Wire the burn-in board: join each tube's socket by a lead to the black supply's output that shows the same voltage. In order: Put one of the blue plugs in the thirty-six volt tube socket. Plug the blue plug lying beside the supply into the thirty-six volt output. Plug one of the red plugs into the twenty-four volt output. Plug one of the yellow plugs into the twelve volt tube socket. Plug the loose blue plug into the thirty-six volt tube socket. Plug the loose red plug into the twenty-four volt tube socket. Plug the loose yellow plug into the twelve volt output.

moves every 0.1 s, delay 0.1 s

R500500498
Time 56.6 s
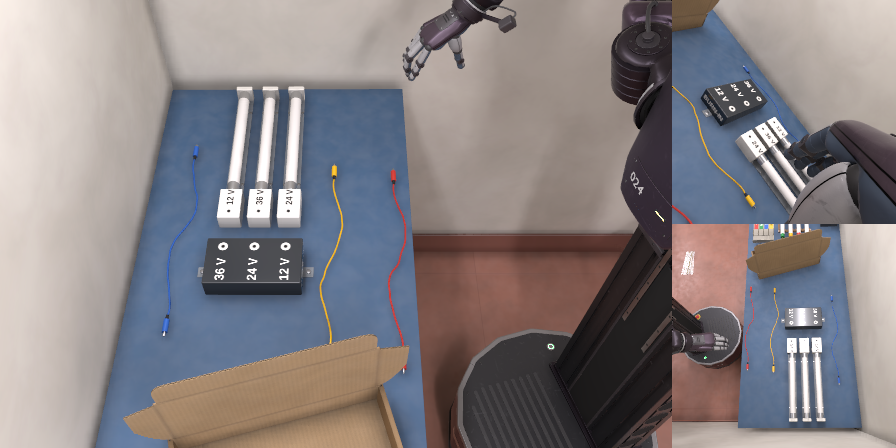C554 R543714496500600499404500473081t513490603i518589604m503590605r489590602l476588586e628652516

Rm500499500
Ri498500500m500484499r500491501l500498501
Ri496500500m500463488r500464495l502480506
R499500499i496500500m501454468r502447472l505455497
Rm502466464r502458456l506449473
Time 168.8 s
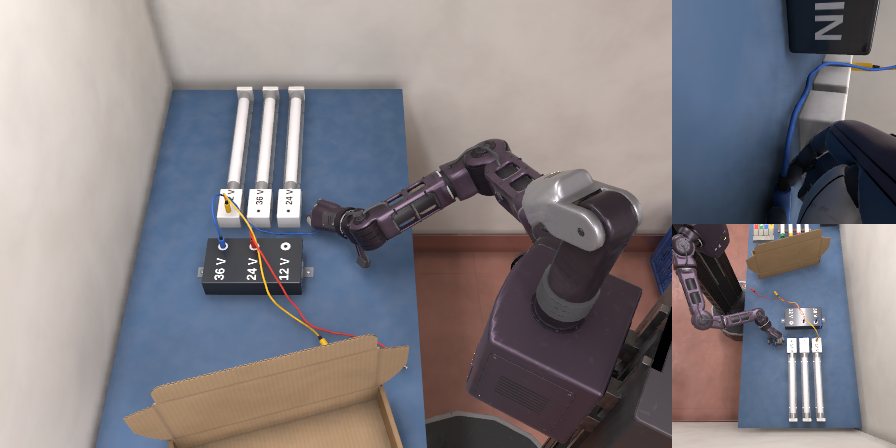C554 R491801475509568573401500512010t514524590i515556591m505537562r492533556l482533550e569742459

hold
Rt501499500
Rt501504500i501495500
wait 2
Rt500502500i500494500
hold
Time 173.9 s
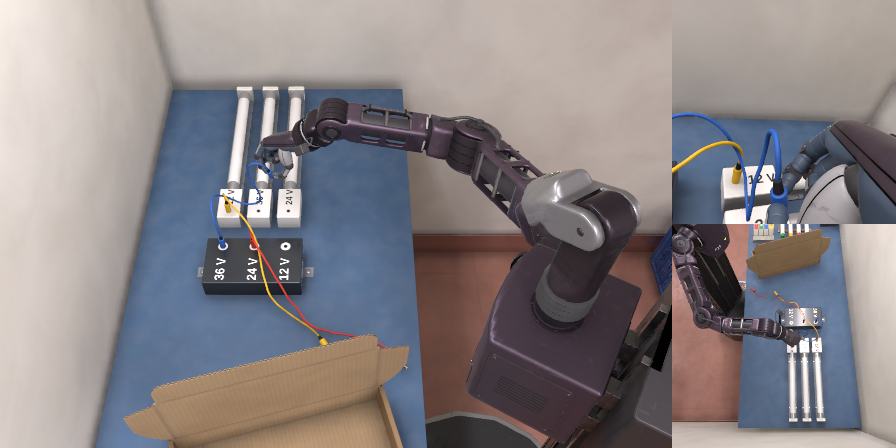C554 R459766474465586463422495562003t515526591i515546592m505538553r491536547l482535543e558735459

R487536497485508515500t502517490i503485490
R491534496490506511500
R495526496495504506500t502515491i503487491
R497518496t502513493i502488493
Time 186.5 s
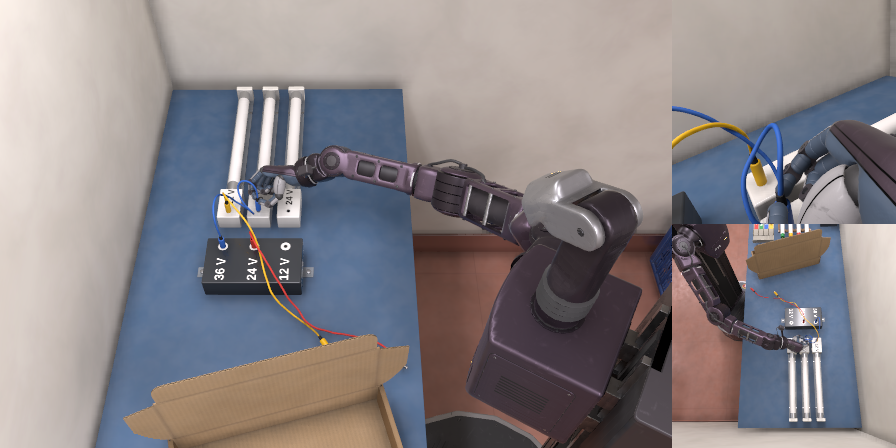C554 R452783472440558445430497572001t514527590i517545591m505536558r492534552l483533547e553748449

R499508497
R499510498i501490494m500500497r499500498l500500498
R500510498
Ri501492497m500501498r500501498l500501498
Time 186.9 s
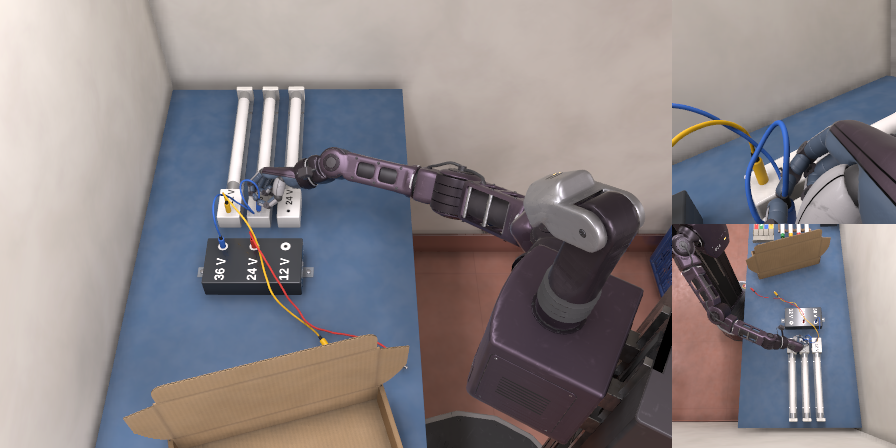C554 R452784472440558445431496572000t516529590i517542588m505536555r492534550l482533545e552749448

hold
hold
hold
Rt499508497i501494497r499501499l500501500
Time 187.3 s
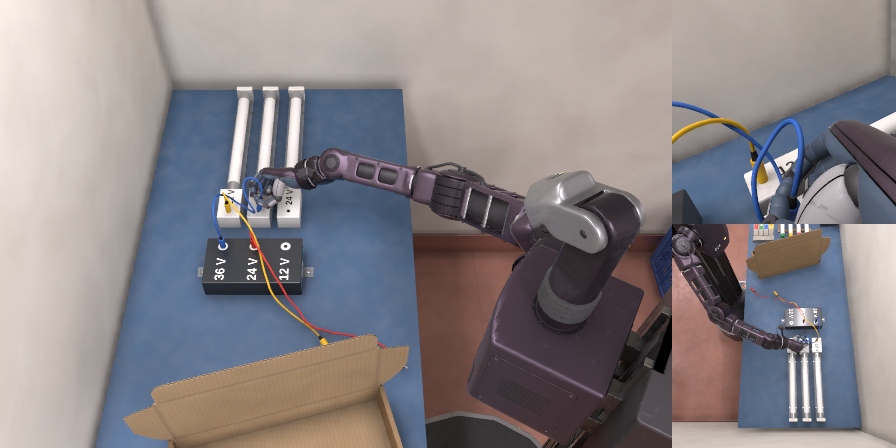C554 R452784472440558445430496572000t517532588i517540588m505537553r492535548l482534543e552749448

hold
R499506497i501493497
R498504496t499509497r500501499l500501499
R497502496
R497497496t499510496i501492496
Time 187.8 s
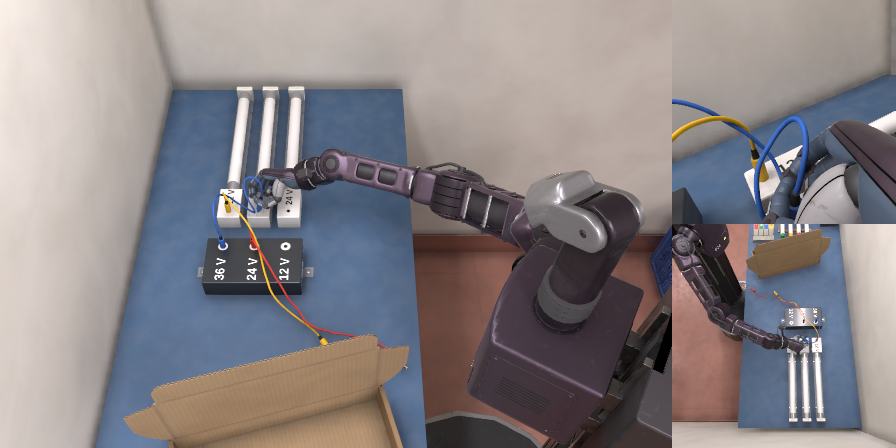C554 R452785471441559445430497572000t516532589i517540590m505537553r491536547l482535543e552749448

R497493496t500507497i501494497
R498492496e501495505
Rt500508496
Rt501510495i502492494
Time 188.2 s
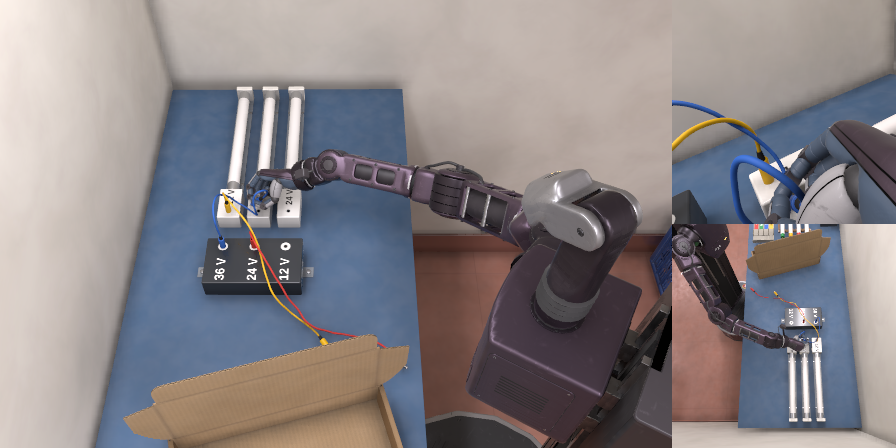C554 R450783470441559445430497572000t515533590i516540590m505537553r491536547l482535542e552748449

R501499499i502491494
Rt501511494
hold
Ri502490493
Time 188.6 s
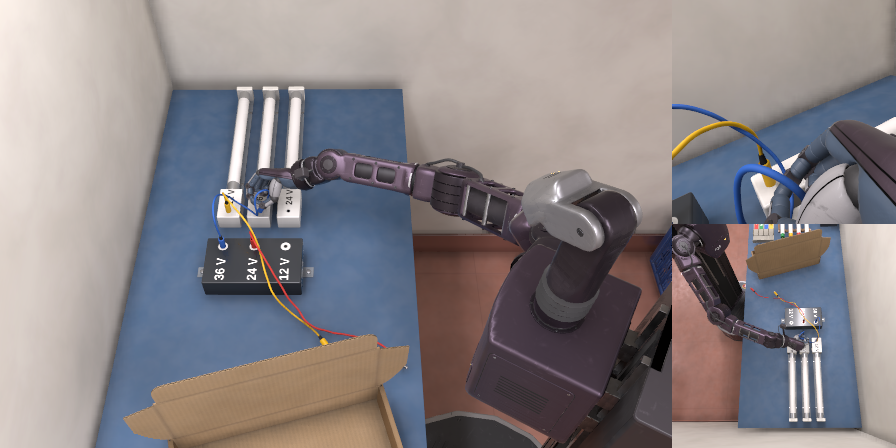C554 R451783470441558445430497572000t515533590i516540591m505537553r491536547l482535542e552748449

R503498499
R508497499
R516496499501500500500
R523495499501500499500
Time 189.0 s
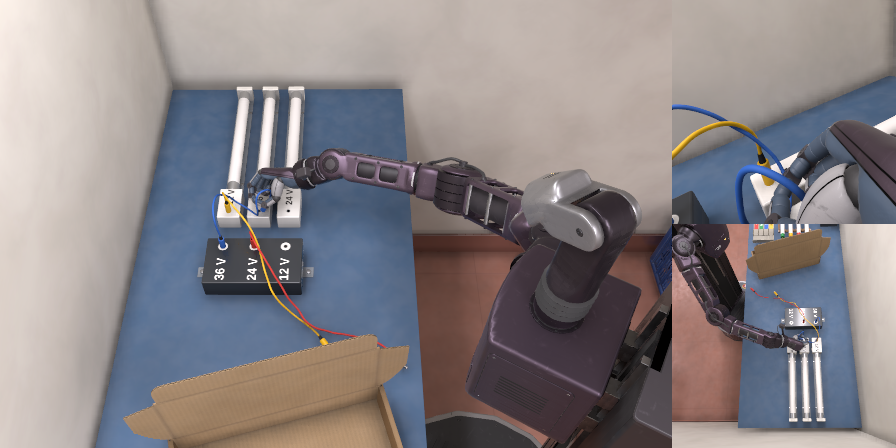C554 R453783471441559445430497572000t515533590i517540591m505537553r491536547l482535542e556748451

R529495498502500498500
R532497497503500497500
R533498497503500497500
R534500498503500496500
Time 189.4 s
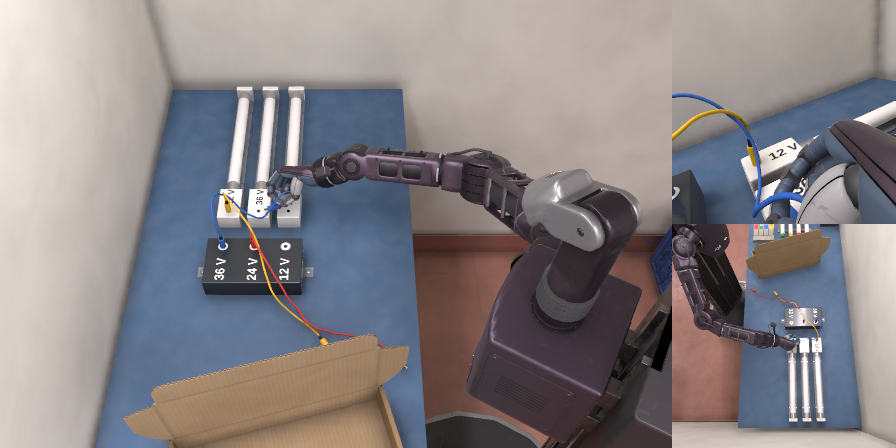C554 R465782470442563448431496572000t515533590i517540591m505537553r491536547l482535542e570746457

R532501498503500496500
R529501498504500496500
R522501498503499497500
R512500498
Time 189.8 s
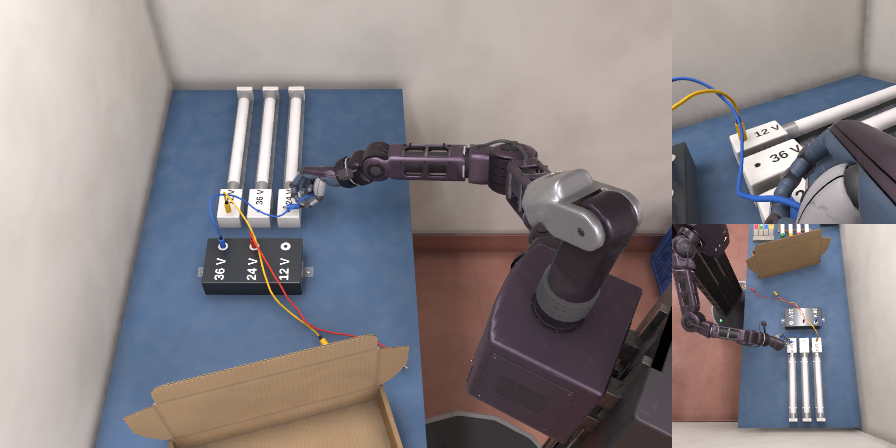C554 R477783470446568451431497572000t515533590i517540591m505537553r491536547l482535542e581743460

hold
hold
hold
R509500499501500500500
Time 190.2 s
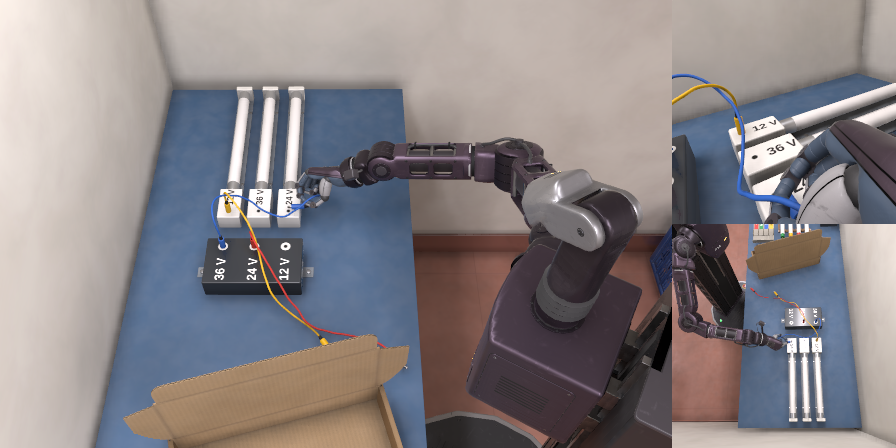C554 R478783470446568450430497571000t515533590i517540591m505537553r491536547l482535542e582743460

R519501498502501499500
R524503498503501498500
R523505498503500497500
R521509498503500496500
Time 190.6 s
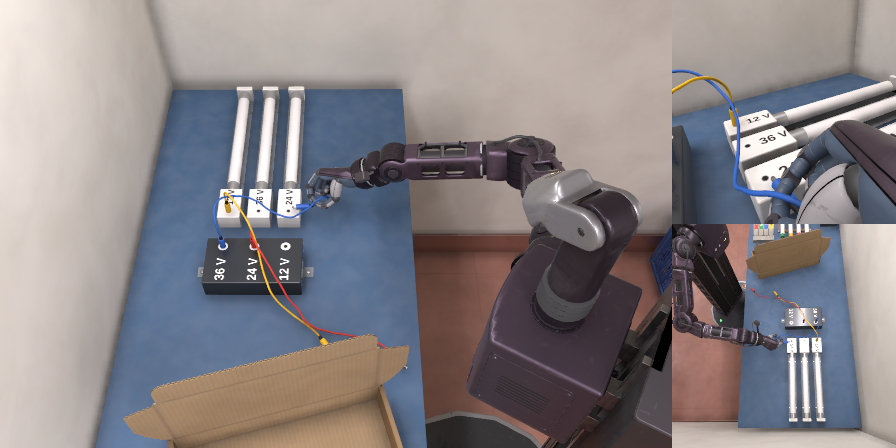C554 R486784470447571453431496572000t515533590i517540591m505537553r491536547l482535542e589741460

R518511498503500496500t501509495i502492494
R515513498504500496500t500508496i501493495
R512513498504500496500t501509495i502492494
R507508499t500508496i501493495
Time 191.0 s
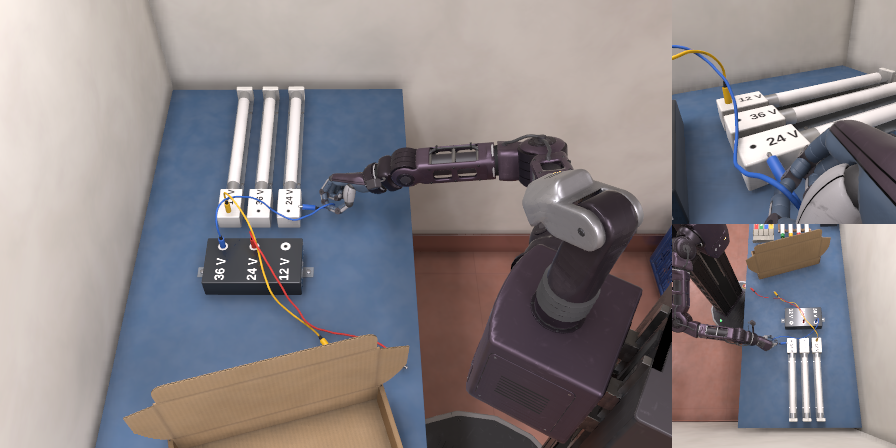C554 R492789470451576457431496572000t515533590i517540591m505537553r491536547l482535542e594741460

R503503499t500505498i501495498m500501499
Rt500506497i501494497
Rt500505497i501495497
hold
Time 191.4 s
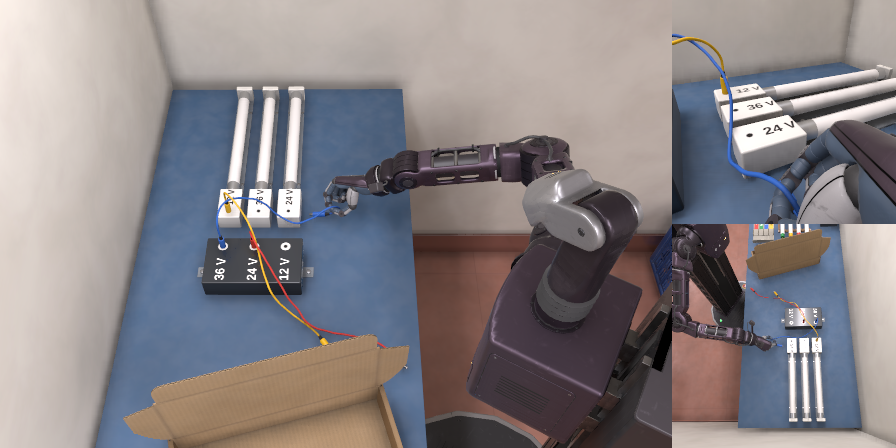C554 R493790470452576457431497572000t515532590i516540591m505538552r491536547l482535542e594741460

R501498503499500501500m500499501
R504495511498499502500
R505493520497499503500
R506493525497500503500
R504495528497501503500
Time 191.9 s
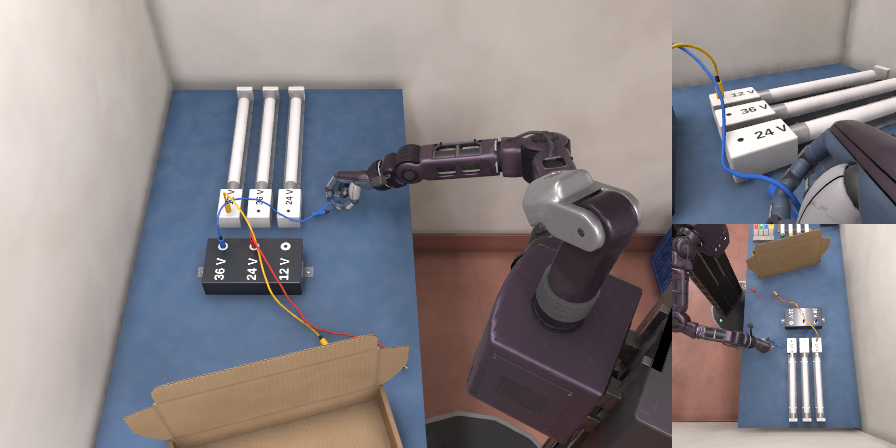C554 R494788475450574454430497571000t515532590i516540591m505537553r491536547l482535542e594737461

R501496527498500503500e493504499
R498501525498500502500
R496504524
R496509519
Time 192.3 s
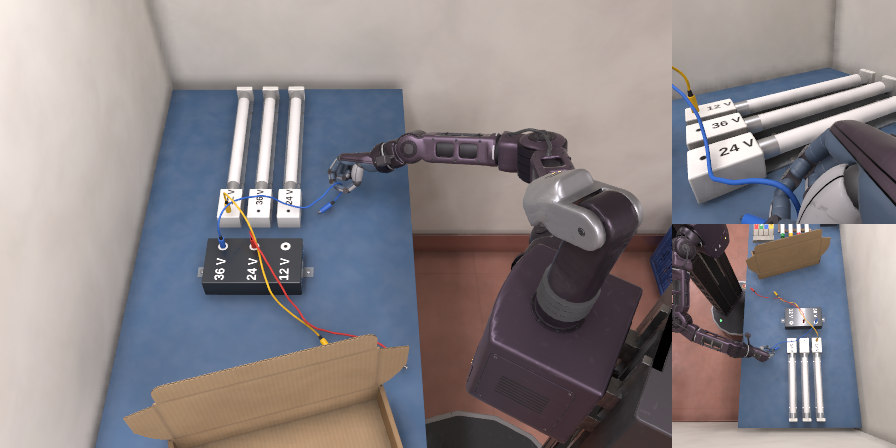C554 R494788486448571452430497572000t515532590i516540591m505537553r491536547l482535542e590740461

R496512513t501506497
R497511506
R498506502
hold
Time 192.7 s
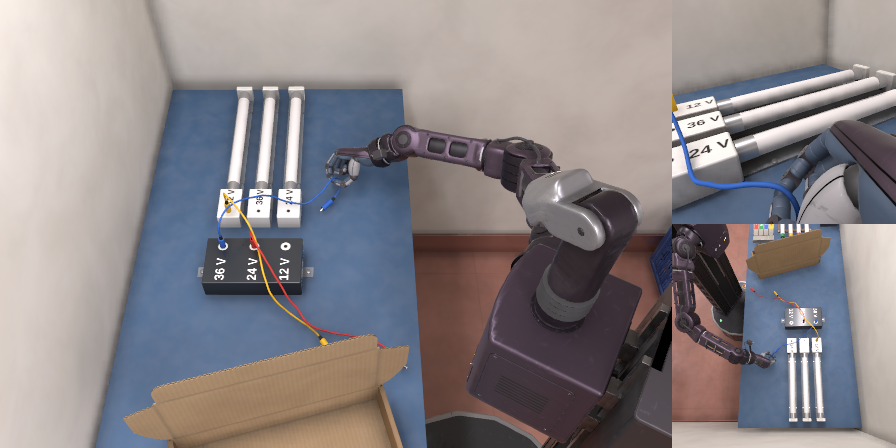C554 R493792491448570452430497572000t515532590i516540591m505537553r491536547l482535542e585744459

hold
Rt501508497i501494496
Rt501508496
R500500499t500503498i500500498m500500502r500500501l501499502
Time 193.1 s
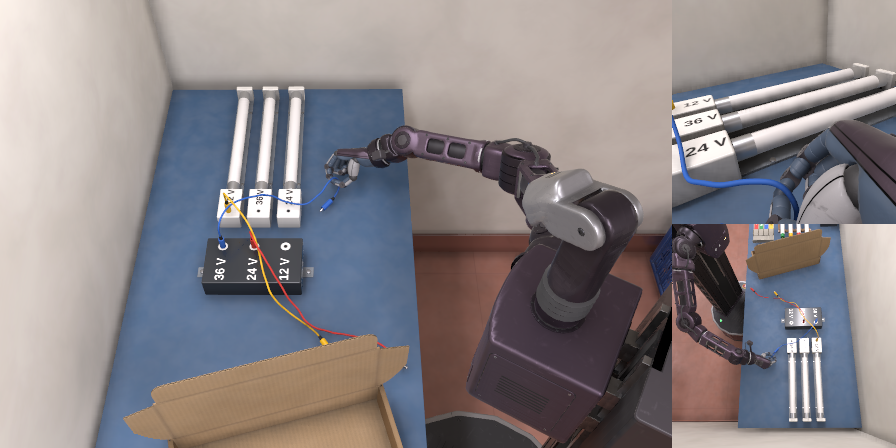C554 R493792491448571452430497572000t515533590i517540591m505537553r491536547l482535542e585744459

R500501499t500493501i498511500m500499506r500498505
R500502499t499486501i497519501m500499507r500499505l501498506
R500502499t499486501i497517501m500500504r500499506l500499504
R501502499i499510500m500500502r500499504
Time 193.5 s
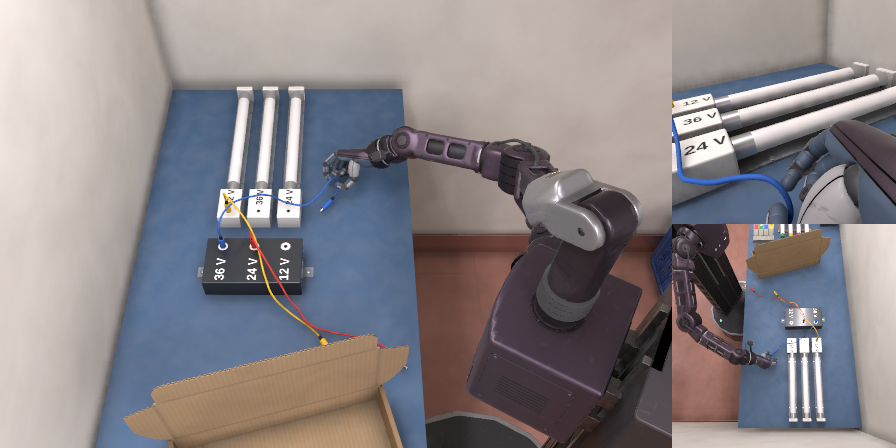C554 R493793491448571452430497572013t514521591i514557592m505536560r492535552l482533547e585745459

Rt500496499m500500503l500500501
R501500500r500500502l500500501
R501499501501500500500r500500501l500500501
R503498502503500498500l500500501
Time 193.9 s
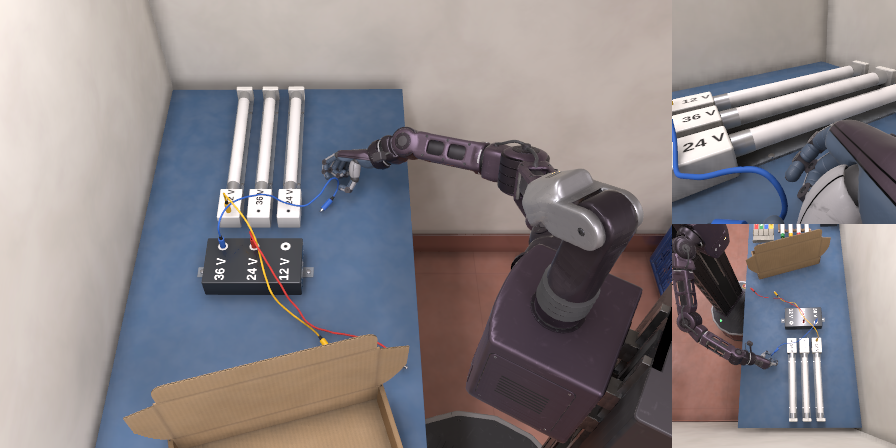C554 R493793492448571452430497572018t514518590i514561591m505536562r492534555l482533549e585745458

R504496502504500496500
R506493503505500495500
R508491504506500494500l500500501
R510486505506500494500
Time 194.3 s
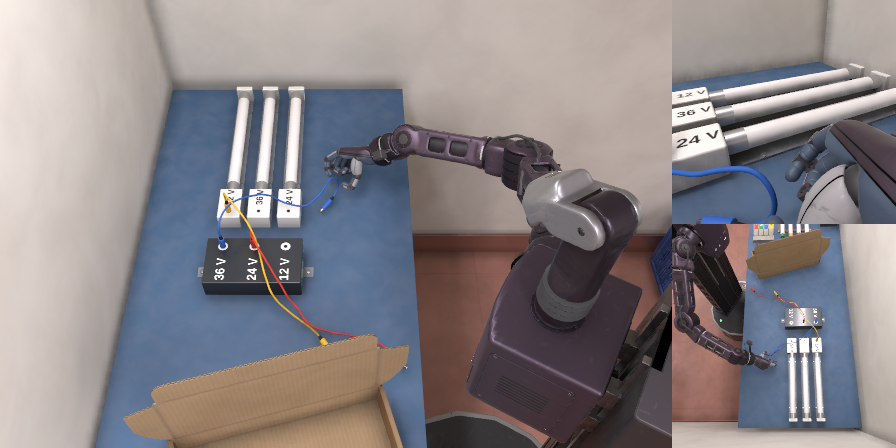C554 R496792493452577457430496572018t514518590i514561591m505536562r492534555l482533549e587741461

R510482505505500494500
R508477504505500495500
R506476503505501495500l501499500
R504483502504501497500
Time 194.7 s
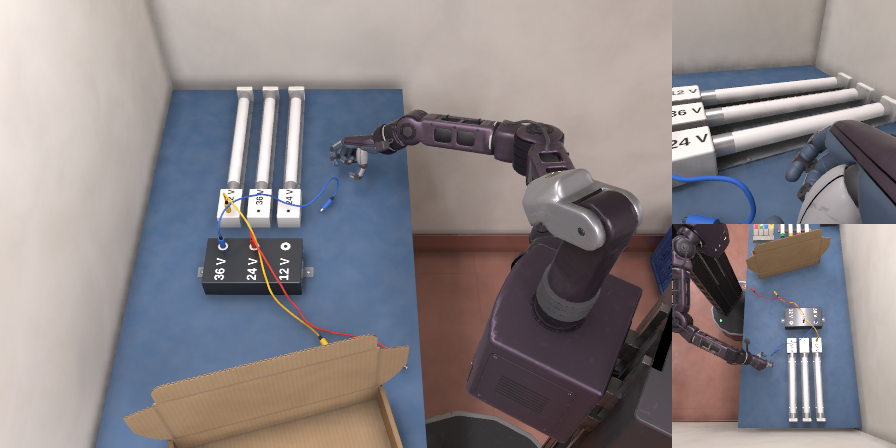C554 R499784496458583463430497572018t514518590i514561591m505536562r492534555l482533550e591733464

R502492500
hold
hold
hold
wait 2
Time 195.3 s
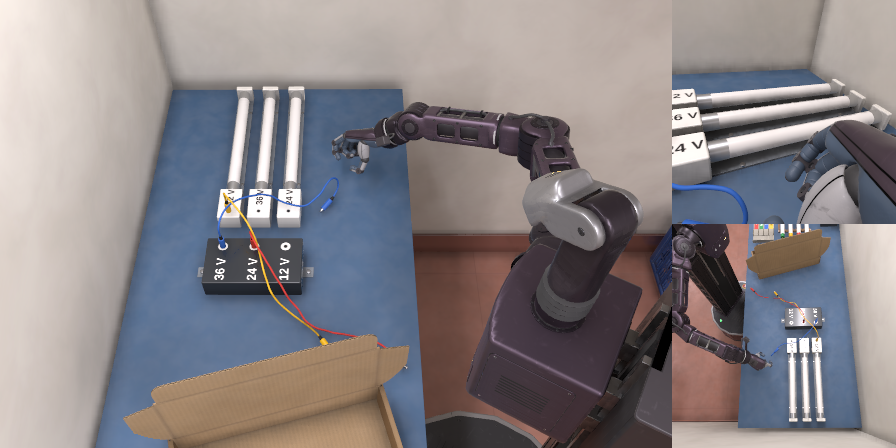C554 R500782496459584465431496572018t514518590i514561591m505536562r492534555l482532550e592732464

R499499498
hold
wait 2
R505502492501499498500t500505500i500495500
R510504485502498496500
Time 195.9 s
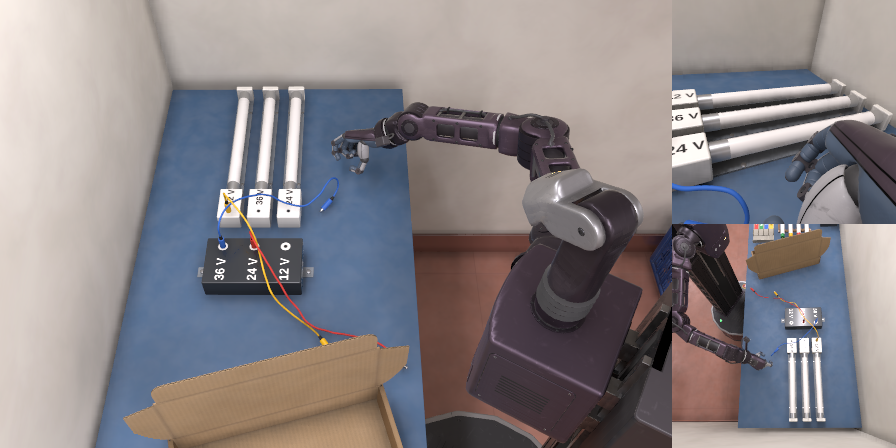C554 R500783495459584465430497572017t514519590i514559591m505536562r492534555l482532550e592732464

R513506477503497495500
R512507473504498495500t500499500i500499500
R508512471504498495500t500501499i500497499m500500499r500500499l500500499
R503517474503498495500t501501500i500500501m499500500r500501500l500501500
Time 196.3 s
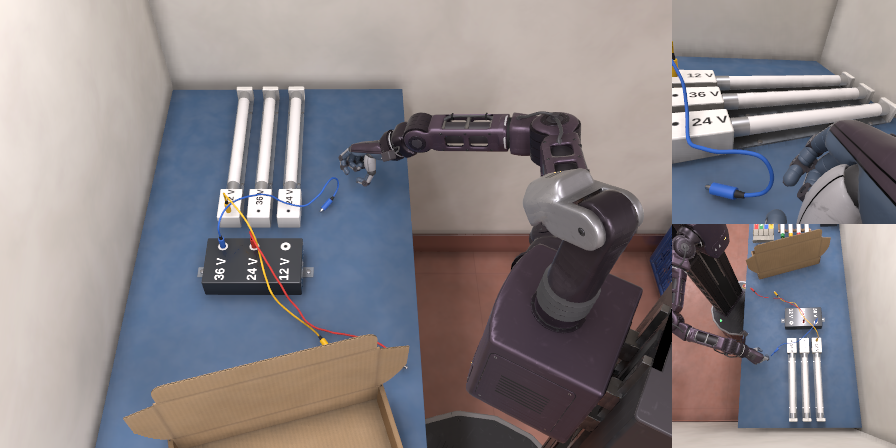C554 R505786486466588468428498570012t514521590i514555591m505536562r492534555l482532550e598729464

R497521479503497495500t501502499i501497499m500500499r500500499
R491520487503497495500t501501501i500501501m500500501r500500501l500500501e487509499
R486516497t500500501i500501500
R482510506
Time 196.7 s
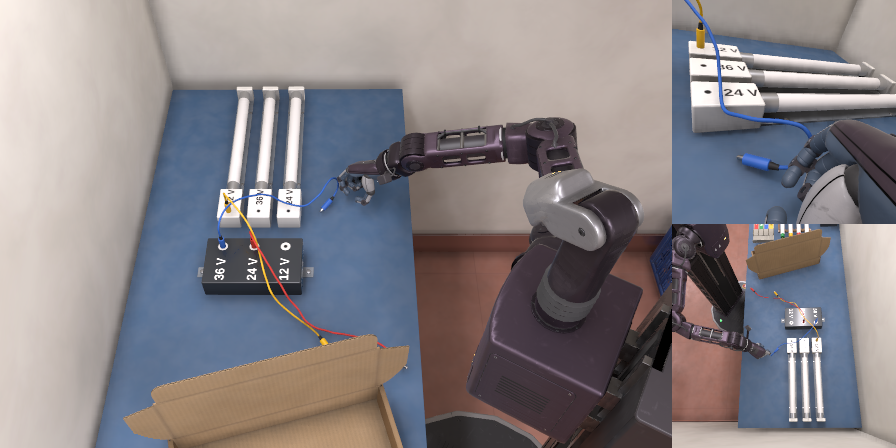C554 R502794481473591470426500567010t515523590i515555592m505536562r492534556l482533550e594733463

R481505512
R481501514
R485499511
R490498507
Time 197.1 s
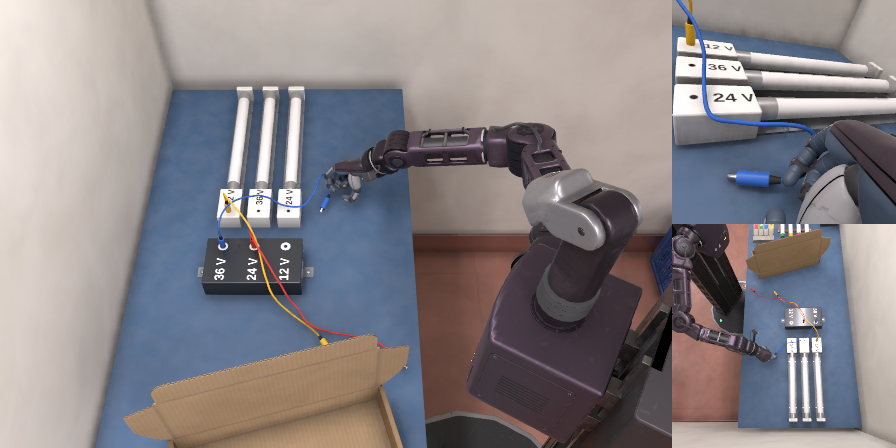C554 R495795486473591469426500567010t515523591i515556591m505536563r492534556l482533550e586736463

R495498504
hold
hold
hold
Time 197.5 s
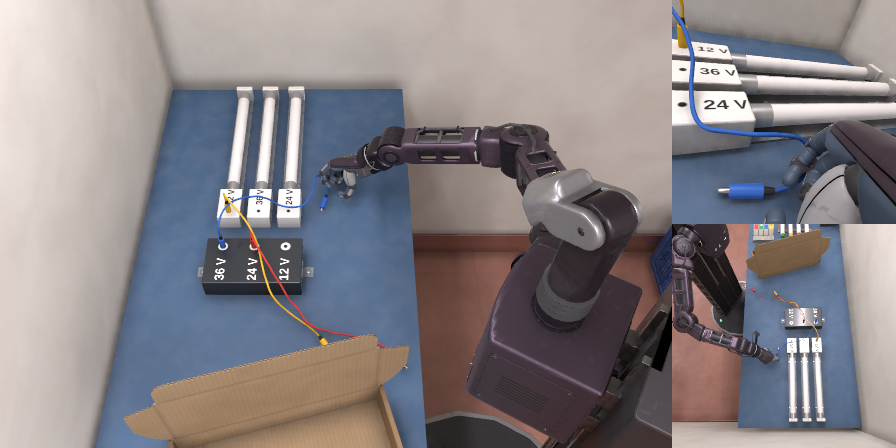C554 R494795487473591470426500567011t515523591i515556591m505536563r492534556l482533550e584736463

hold
hold
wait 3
R499501499499496501500
R497502498498492502500
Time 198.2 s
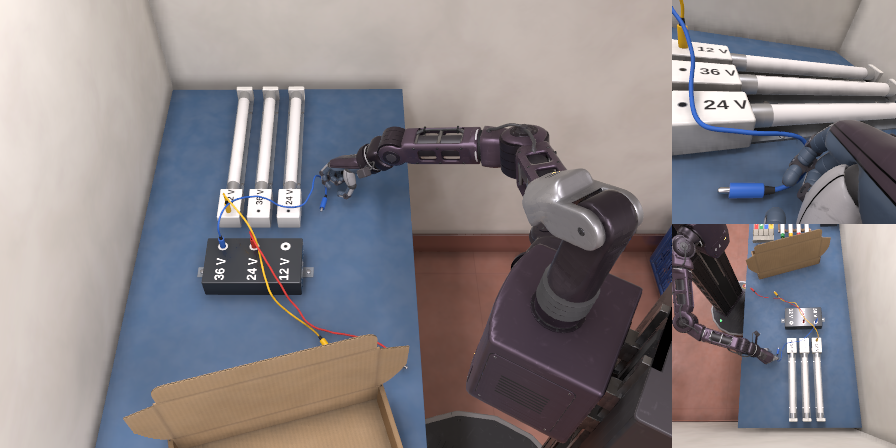C554 R494795487473591469425500566011t515523591i515556591m505536563r492534556l482533550e584736463

R494503497496488502500
R492504496495485503500
R491505496495483503500
R491506496495483503500
